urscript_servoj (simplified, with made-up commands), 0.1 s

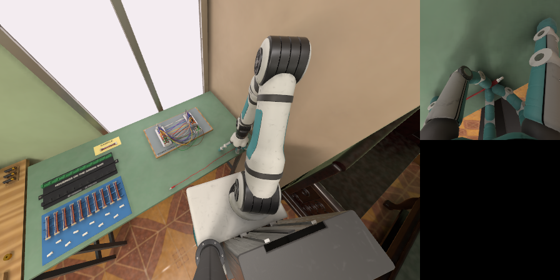R joints 22 34 133 0 12 147, 390 -134 -1, 0 0 -100, -98 -20 0, 4, tips 0 -9 132, 108 -35 134, 7 9 132, -6 8 132, -108 -35 133. Torso joints 701. Base. Camera 7 166 832, 50 -15 -85, -29 -96 0
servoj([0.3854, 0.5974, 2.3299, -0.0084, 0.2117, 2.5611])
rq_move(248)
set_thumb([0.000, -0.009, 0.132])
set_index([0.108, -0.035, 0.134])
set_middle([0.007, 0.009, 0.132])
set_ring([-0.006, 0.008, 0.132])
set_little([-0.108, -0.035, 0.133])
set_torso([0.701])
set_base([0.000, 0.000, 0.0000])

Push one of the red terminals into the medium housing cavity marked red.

servoj([0.3858, 0.6017, 2.3285, -0.0053, 0.2124, 2.5570])
rq_move(255)
set_thumb([0.000, -0.006, 0.130])
set_index([0.104, -0.034, 0.136])
set_middle([0.004, 0.006, 0.130])
set_ring([-0.004, 0.005, 0.130])
set_little([-0.103, -0.034, 0.137])
set_base([0.000, 0.000, -0.0001])
